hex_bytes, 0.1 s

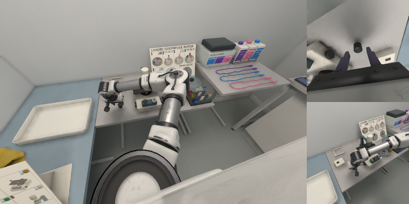R -249 591 475, -2 94 33, -100 -1 -3, 50. Base. Head -17 50. Camera 1450, 0 77 64, 100 0 0

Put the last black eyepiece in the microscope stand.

7FF7F98238008008008A9800800800800800
